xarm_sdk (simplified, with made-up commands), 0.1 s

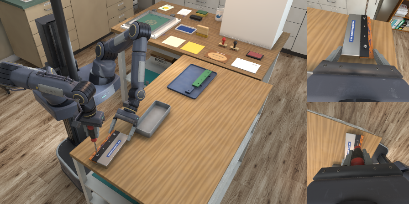R 535 -236 179, -1 -1 -100, -83 -55 1, 29. L 504 -82 24, 25 -78 -58, -95 -31 0, 96. Camera 1221 -571 996, -53 53 -66, 71 71 1
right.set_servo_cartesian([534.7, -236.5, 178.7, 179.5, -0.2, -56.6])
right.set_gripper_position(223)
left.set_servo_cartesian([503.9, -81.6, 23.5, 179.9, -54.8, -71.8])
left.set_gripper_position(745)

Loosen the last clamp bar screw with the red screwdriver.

right.set_servo_cartesian([534.3, -237.2, 177.8, 180.0, -0.1, -32.6])
right.set_gripper_position(0)
left.set_servo_cartesian([504.1, -81.5, 23.5, 180.0, -54.8, -71.7])
left.set_gripper_position(676)
